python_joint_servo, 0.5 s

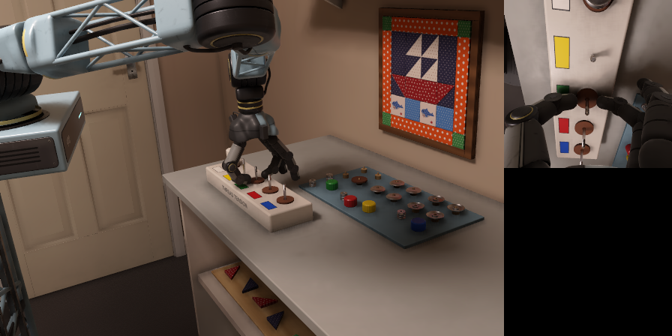R joints 37 79 72 123 -91 69 67, 564 158 51, 0 0 -100, 95 30 0, 30, tips 0 -29 158, 30 94 176, 0 24 160, -30 94 176. Torso joints 576. Base. Camera 351 -1066 541, 15 93 -35, 98 -19 -8
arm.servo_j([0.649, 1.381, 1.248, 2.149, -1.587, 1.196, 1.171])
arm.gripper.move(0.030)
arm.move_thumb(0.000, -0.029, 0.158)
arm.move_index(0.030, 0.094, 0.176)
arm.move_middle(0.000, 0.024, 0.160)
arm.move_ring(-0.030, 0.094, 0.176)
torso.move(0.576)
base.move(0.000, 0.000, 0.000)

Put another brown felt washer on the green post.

arm.servo_j([0.650, 1.379, 1.251, 2.150, -1.584, 1.197, 1.171])
arm.gripper.move(0.036)
arm.move_thumb(0.000, -0.033, 0.158)
arm.move_index(0.030, 0.102, 0.172)
arm.move_middle(0.000, 0.029, 0.160)
arm.move_ring(-0.030, 0.102, 0.172)
